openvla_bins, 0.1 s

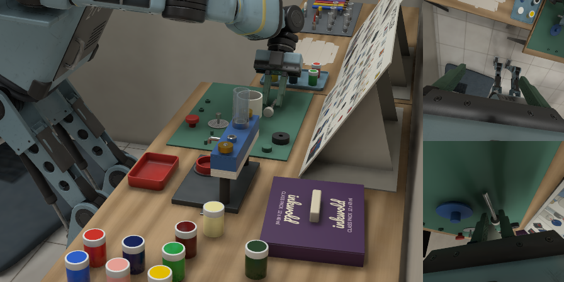R 147 -95 1702, -17 97 -18, 96 13 -25, 22. L 17 -562 1900, 0 89 45, -26 43 -86, 110. Camera 703, 1 -89 -45

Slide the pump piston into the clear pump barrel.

128 129 129 128 128 128 52 128 128 128 128 128 128 255
